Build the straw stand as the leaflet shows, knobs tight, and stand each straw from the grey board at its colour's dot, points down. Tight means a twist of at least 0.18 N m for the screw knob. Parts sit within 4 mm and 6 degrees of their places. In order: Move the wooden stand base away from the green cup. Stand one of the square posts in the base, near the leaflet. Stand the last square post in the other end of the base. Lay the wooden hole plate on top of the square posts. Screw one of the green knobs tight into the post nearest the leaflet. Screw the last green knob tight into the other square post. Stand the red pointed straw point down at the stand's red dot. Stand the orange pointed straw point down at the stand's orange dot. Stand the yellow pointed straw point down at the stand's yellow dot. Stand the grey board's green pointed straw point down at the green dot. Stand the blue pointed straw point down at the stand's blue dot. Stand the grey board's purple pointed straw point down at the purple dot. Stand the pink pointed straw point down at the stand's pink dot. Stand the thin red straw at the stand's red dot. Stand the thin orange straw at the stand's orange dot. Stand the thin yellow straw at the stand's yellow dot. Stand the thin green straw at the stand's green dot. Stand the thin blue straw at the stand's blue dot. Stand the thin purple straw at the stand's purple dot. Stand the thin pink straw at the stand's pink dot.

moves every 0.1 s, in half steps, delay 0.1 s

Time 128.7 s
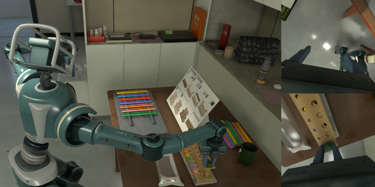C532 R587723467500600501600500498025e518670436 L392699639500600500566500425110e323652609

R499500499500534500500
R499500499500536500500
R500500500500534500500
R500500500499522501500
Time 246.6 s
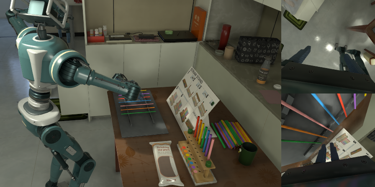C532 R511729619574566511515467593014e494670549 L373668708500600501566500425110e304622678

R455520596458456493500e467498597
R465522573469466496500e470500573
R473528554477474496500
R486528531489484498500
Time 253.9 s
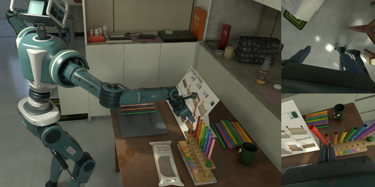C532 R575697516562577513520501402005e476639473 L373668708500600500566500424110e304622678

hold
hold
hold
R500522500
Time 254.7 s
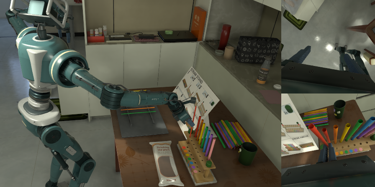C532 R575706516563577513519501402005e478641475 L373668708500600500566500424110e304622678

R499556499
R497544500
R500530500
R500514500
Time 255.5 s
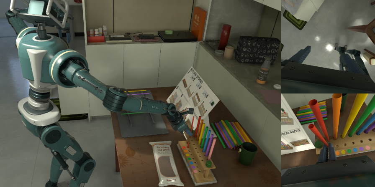C532 R575720516563577513519501402005e480645477 L373668708500600500566500425110e304623678

R500502500500500500509
hold
hold
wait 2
R480496496
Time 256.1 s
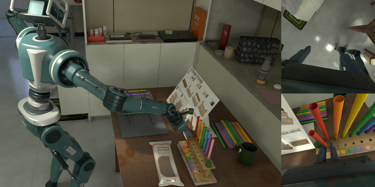C532 R575720516563577513519501402014e480645477 L373668708500600500566500424110e304623678

R456492495497498500500
R434492508489488498500
R422496530476476494500
R424504561456456493500
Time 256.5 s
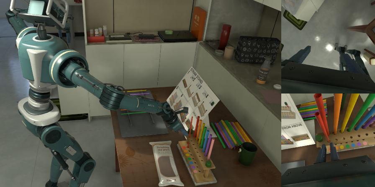C532 R566719517563577513523497403014e476640473 L373668708500600500566500424110e304622678

R433510590441440491500
R439514604436434488500
R438514606433432488500
R438512606434432490500
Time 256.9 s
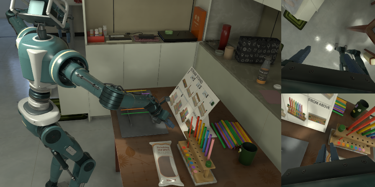C532 R550720534565576508557458429014e478642475 L373668708500600500566500425110e304622678

R440512607434432490500
R438512608433432488500e538566560
R437512607434432487500e537564570
R440512607434432487500e534562579
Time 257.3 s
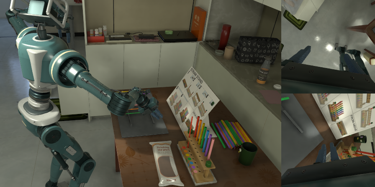C532 R536723557569573505573432494014e485656485 L373668708500600500566500425110e304622678

R439516604434434490500e532558587
R442516601434434490500e527550593
R445518598433432488500e523540595
R447520592434432487500e517530595
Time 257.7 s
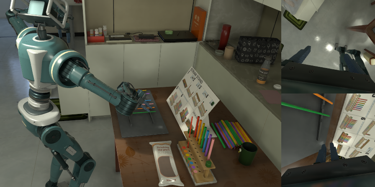C532 R521726583573568507546443568014e493670509 L373668708500600500566500424110e304622678

R448522588436434488500e514520593
R455522578441440491500
R463522566450448493500
R469526550460458494500
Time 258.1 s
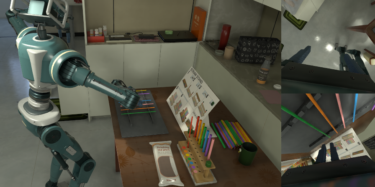C532 R511730601575565512501481598014e495673528 L373668708500600500566500425110e304622678

R478530537471470496500
R488528519484484497500
R496522507
R499514501500498500500
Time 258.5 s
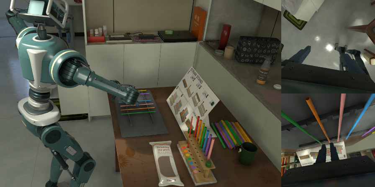C532 R507736608575565514482499598014e494675534 L373668708500600500566500424110e304622678

R500506500
hold
hold
hold
R501512499500500503500
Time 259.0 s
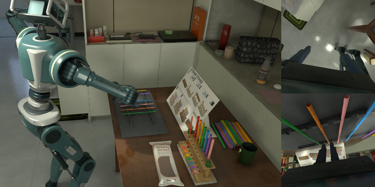C532 R507737608575565514481499598014e494676535 L373668708500600500566500424110e304623678

R501524499
R500526497
R500524500
R500520500500498500500
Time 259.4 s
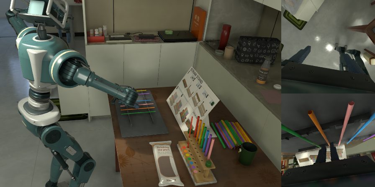C532 R507741608574566514482499598014e493677534 L373668708500600500566500424110e304623678

R500518500
R500512500
hold
hold
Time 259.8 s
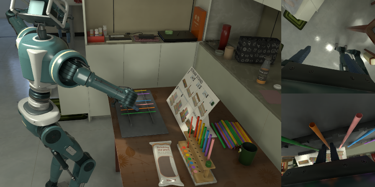C532 R507745608574566515481499598014e492679535 L373668708500600500566500424110e304623678

R500500500500500500486
hold
hold
hold
hold
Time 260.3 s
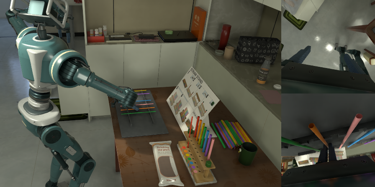C532 R507745608574566515481499598005e492679535 L373668708500600500566500425110e304623678

hold
R500480500
R501458496504504501500
R508440485516516503500
R517430472530532505500
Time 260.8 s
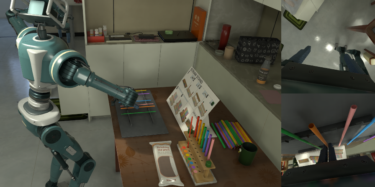C532 R507741607574566515482498598005e493677534 L373668708500600500566500424110e304622678

R526416456549550508500
R533408441560562511500e506472427
R537410431564566512500e503466422
R542414425567570512500e497462417
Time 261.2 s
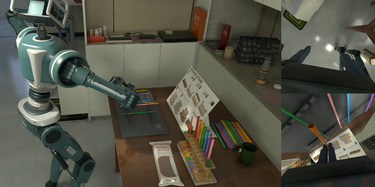C532 R512723598574567512517465592005e495672521 L373668708500600500566500424110e304623678

R547426414567570512500
R553438405564568512500
R558452396564566512500
R560464390562564512500
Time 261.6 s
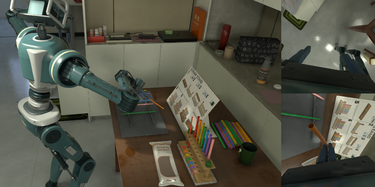C532 R523707580572569508560433544005e492663500 L373668708500600500566500424110e304623678

R562472389559560509500
R564474386559560509500
R563476387557558511500
R564476386557558511500
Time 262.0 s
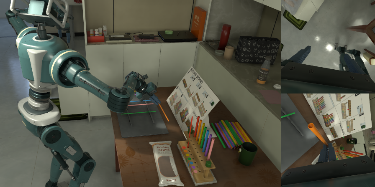C532 R538699552568573507571436472005e478641475 L373668708500600500566500424110e304623678

R563478387557558511500
R563476387557558511500e448454465
R562476389556558509500
R563478390556558509500
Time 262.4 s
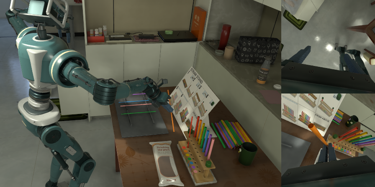C532 R551695530565575509555461426005e470631469 L373668708500600500566500425110e304623678

R565486408546548509500
R571492432537538506500
R567504463523524504500
R560512489509512502500
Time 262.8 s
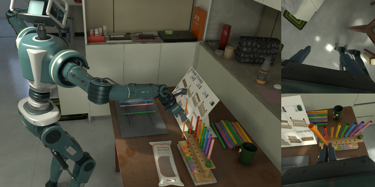C532 R566691510564576512524496403005e467630467 L373668708500600500566500425110e304623678

R543512503503504500500
R526508504
R511502502
R503502503
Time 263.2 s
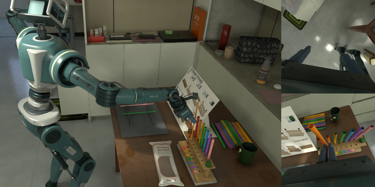C532 R576694509564576513519501402005e473636471 L373668708500600500566500424110e304623678

R501500501
hold
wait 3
R500504500
R497506500
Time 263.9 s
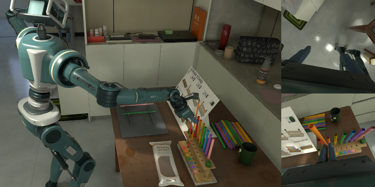C532 R576694509564576513519500402005e474636471 L373668708500600500566500424110e304622678

R497510500
R499510499
R500510500
R503510500
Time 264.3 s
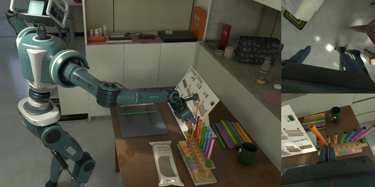C532 R576696509564576513519500402005e474637471 L373668708500600500566500424110e304622678

R504510501
R504510501
R504508501
hold
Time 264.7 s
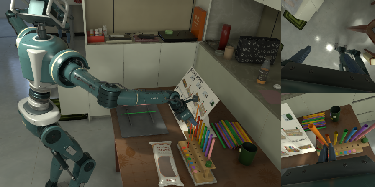C532 R577698510564576513519500402005e475637472 L373668708500600500566500424110e304622678

hold
hold
hold
hold
R500520500
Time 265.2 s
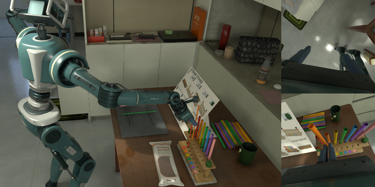C532 R577698510564576513519500402005e475638472 L373668708500600500566500424110e304622678

R500544500
R500560500
R500562500
R500562500
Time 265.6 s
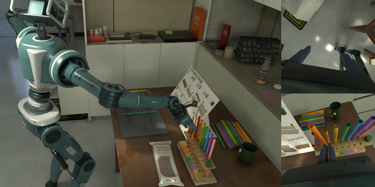C532 R577706510564576513519501402005e476639473 L373668708500600500566500424110e304622678

R499558499
R499544499
R499528499
R499514501
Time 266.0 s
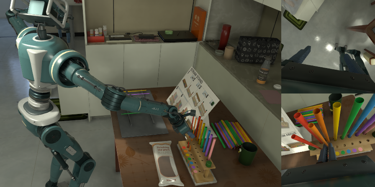C532 R576718510564576513519501402005e479643476 L373668708500600500566500424110e304623678

hold
hold
hold
R500502500500500500514
R500502500500500500509
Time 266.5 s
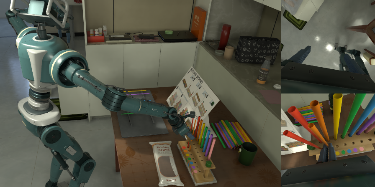C532 R576720510564576513519500402005e479644476 L373668708500600500566500424110e304623678

hold
hold
hold
hold
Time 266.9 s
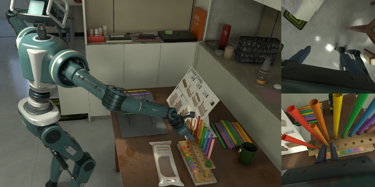C532 R576720510564576513519500402014e479644476 L373668708500600500566500424110e304623678

hold
R480496496
R456492495497498500500
R436492512490490499500
